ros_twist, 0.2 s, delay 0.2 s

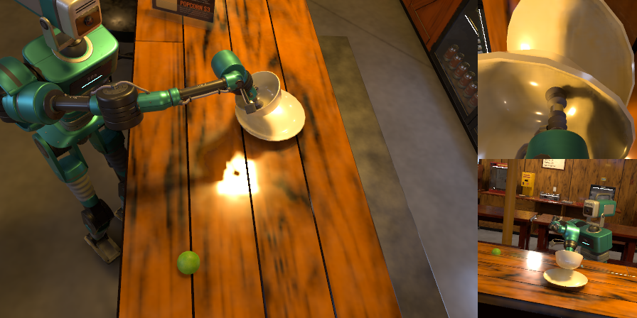R 466 278 1133, 40 43 -81, -26 -79 -55, 0. Camera 838 -439 2007, -28 50 -82, 77 63 12

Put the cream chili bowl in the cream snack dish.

twist: {linear: {x: 0.008, y: 0.008, z: -0.097}, angular: {x: 0.00, y: 0.00, z: -0.02}}
gripper: {position: 0.000}
